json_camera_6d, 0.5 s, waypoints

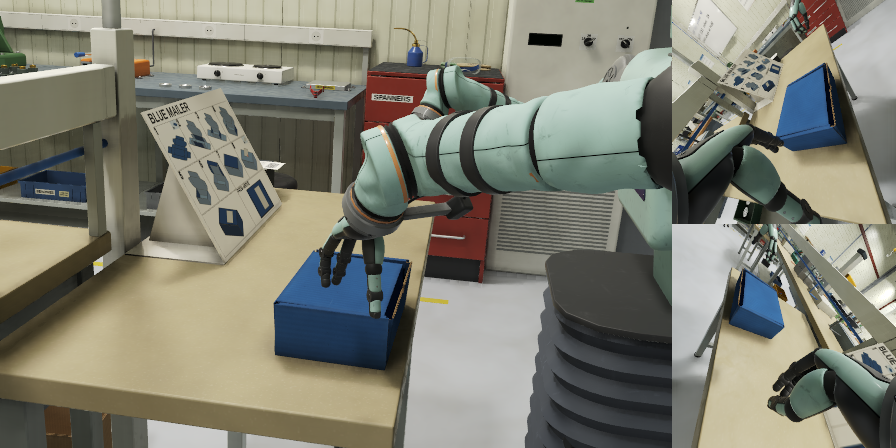R 131 -69 1332, -5 96 29, -79 14 -60, 6, tips 13 30 104, 18 49 105, 3 49 105. L 19 79 825, -5 95 29, 46 28 -84, 81, tips 13 11 103, 17 -89 104, 4 -90 105. Base. Camera 1255, 4 -96 -29
{"right": {"position": [0.131, -0.069, 1.332], "rotation": [0.614, 0.258, -0.746, -0.788, 0.142, -0.599], "gripper": 0.006, "thumb": [0.013, 0.030, 0.104], "index": [0.018, 0.049, 0.105], "middle": [0.003, 0.049, 0.105]}, "left": {"position": [0.019, 0.079, 0.825], "rotation": [0.886, -0.094, 0.455, 0.462, 0.284, -0.840], "gripper": 0.081, "thumb": [0.013, 0.011, 0.103], "index": [0.017, -0.089, 0.104], "middle": [0.004, -0.090, 0.105]}, "base": [0.000, 0.000, 0.000]}

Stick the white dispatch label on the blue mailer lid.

{"right": {"position": [0.131, -0.069, 1.335], "rotation": [0.614, 0.255, -0.747, -0.788, 0.140, -0.599], "gripper": 0.007, "thumb": [0.013, 0.030, 0.104], "index": [0.018, 0.049, 0.105], "middle": [0.003, 0.049, 0.105]}, "left": {"position": [0.019, 0.077, 0.828], "rotation": [0.884, -0.091, 0.458, 0.464, 0.278, -0.841], "gripper": 0.081, "thumb": [0.013, 0.011, 0.103], "index": [0.017, -0.089, 0.104], "middle": [0.004, -0.090, 0.105]}, "base": [0.045, -0.125, 0.020]}
